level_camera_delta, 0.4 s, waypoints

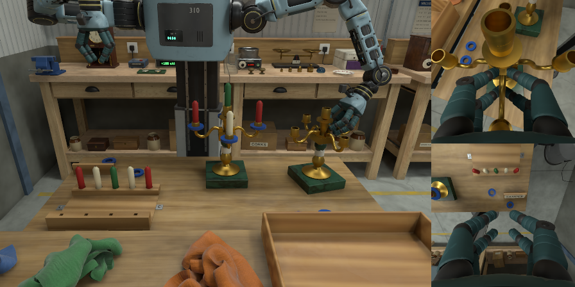R -363 151 967, 0 100 0, -100 0 -1, 19, tips 18 -18 131, 19 18 131, -19 18 131, -19 -17 131. L 398 376 950, -61 76 -24, -30 6 95, 5, tips 18 10 130, 19 -11 130, -19 -6 130, -19 4 127. Base. Camera 574, 0 42 91, 100 -1 0

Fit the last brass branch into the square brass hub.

R500500500500500500501t500500500i500500500m500500500r500500500 L499512499506500496495t500477487i499538469m500533473r500473480 B500500500
